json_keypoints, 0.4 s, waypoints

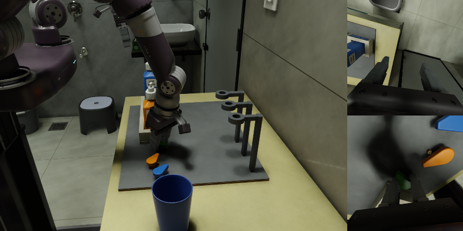R 419 -144 957, -19 21 -96, -73 -68 -1, 28. L 305 333 1158, 14 2 -99, -9 100 0, 73. Base. Camera 423 -841 1420, 5 88 -47, 100 -7 -2
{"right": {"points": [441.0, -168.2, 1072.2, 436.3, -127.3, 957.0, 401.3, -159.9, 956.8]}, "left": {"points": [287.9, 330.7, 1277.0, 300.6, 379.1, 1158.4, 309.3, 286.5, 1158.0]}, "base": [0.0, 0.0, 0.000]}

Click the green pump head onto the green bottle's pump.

{"right": {"points": [441.2, -168.5, 1099.8, 434.3, -130.8, 984.5, 405.7, -155.3, 984.4]}, "left": {"points": [288.1, 330.8, 1276.9, 300.8, 379.0, 1158.3, 309.5, 286.5, 1158.0]}, "base": [0.0, -0.2, 0.000]}
